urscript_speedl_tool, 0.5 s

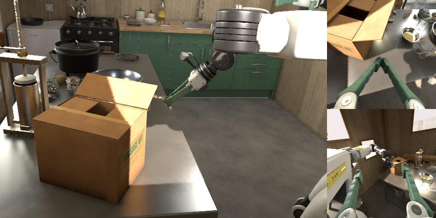R 545 96 1315, -65 8 -75, -76 -2 65, 124. L 49 435 1017, -68 72 11, 16 0 99, 0. Camera 658, 3 42 91, 100 -7 0

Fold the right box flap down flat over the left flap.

speedl(in_tool([0.000, 0.000, 0.000, 0.00, 0.00, 0.00]), a=5) # right
rq_move(0) # right
speedl(in_tool([0.013, 0.011, 0.061, 0.00, 0.00, 0.00]), a=5) # left
rq_move(255) # left
